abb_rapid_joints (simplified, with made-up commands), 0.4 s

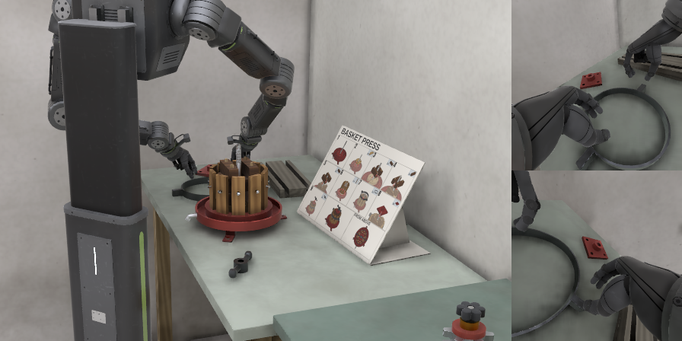R joints 51 25 -102 63 64 -13 6, 507 -83 63, -3 3 -100, 69 73 0, 28, tips 13 19 105, 20 60 105, 6 60 106, -9 34 55, -18 33 50. L joints -4 16 -49 92 -30 -47 98, 381 22 71, 16 -41 -90, -93 -37 0, 28, tips 13 -19 105, 20 -60 105, 5 -60 105, -8 -34 56, -18 -33 51. Torso joints 920. Base. Camera -1662 -1203 847, 86 42 -31, 44 -90 1
T_ROB_R: MoveAbsJ [51.4,25.3,-102.4,62.9,64.4,-13.3,6.1], v10, fine, tool0;
T_ROB_R: g_MoveTo 28.1;
T_ROB_R: Set_thumb [12.5,19.0,104.8];
T_ROB_R: Set_index [19.9,59.6,105.5];
T_ROB_R: Set_middle [5.5,59.9,105.5];
T_ROB_R: Set_ring [-8.6,34.3,55.3];
T_ROB_R: Set_little [-17.6,33.1,50.0];
T_ROB_L: MoveAbsJ [-3.6,16.0,-48.8,91.6,-29.6,-47.2,97.6], v10, fine, tool0;
T_ROB_L: g_MoveTo 28.2;
T_ROB_L: Set_thumb [12.7,-19.2,104.6];
T_ROB_L: Set_index [19.7,-59.7,105.4];
T_ROB_L: Set_middle [5.0,-60.3,104.8];
T_ROB_L: Set_ring [-8.3,-33.7,55.8];
T_ROB_L: Set_little [-17.8,-33.0,50.5];
Set_torso [919.9];
Set_base [0.0,0.0,0.0];

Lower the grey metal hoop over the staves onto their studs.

T_ROB_R: MoveAbsJ [51.2,24.0,-103.6,60.5,67.0,-11.7,4.0], v30, fine, tool0;
T_ROB_R: g_MoveTo 27.6;
T_ROB_R: Set_thumb [12.6,19.2,104.8];
T_ROB_R: Set_index [19.9,59.5,105.5];
T_ROB_R: Set_middle [5.7,59.4,105.7];
T_ROB_R: Set_ring [-8.6,34.3,54.7];
T_ROB_R: Set_little [-18.1,33.2,49.5];
T_ROB_L: MoveAbsJ [-3.6,15.8,-48.8,91.1,-29.9,-47.0,97.7], v10, fine, tool0;
T_ROB_L: g_MoveTo 28.4;
T_ROB_L: Set_thumb [12.8,-19.0,104.6];
T_ROB_L: Set_index [19.6,-59.0,105.6];
T_ROB_L: Set_middle [5.0,-60.2,104.8];
T_ROB_L: Set_ring [-8.3,-33.5,56.1];
T_ROB_L: Set_little [-17.6,-33.0,50.8];
